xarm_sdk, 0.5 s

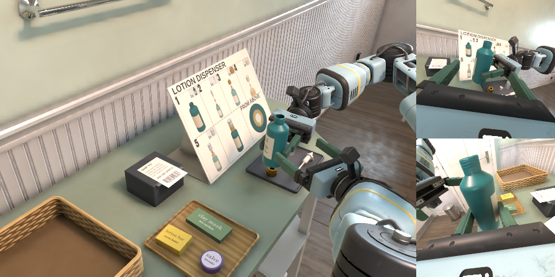R 451 -250 179, 46 86 -21, 88 -47 0, 51. L 401 -187 221, 57 -82 0, -82 -57 1, 110. Base. Camera 545 466 664, 8 -83 -55, -99 -11 2
right.set_servo_cartesian([450.5, -250.1, 178.8, 179.0, -77.8, 62.7])
right.set_gripper_position(391)
left.set_servo_cartesian([401.1, -186.6, 220.6, 104.8, -89.7, 20.0])
left.set_gripper_position(850)
base.move(0.0, 0.0, 0.0)

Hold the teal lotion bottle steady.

right.set_servo_cartesian([450.4, -250.1, 179.0, 178.8, -77.8, 62.9])
right.set_gripper_position(314)
left.set_servo_cartesian([430.5, -222.5, 221.6, 102.8, -89.7, 22.0])
left.set_gripper_position(538)
base.move(-0.3, 0.0, 0.0)
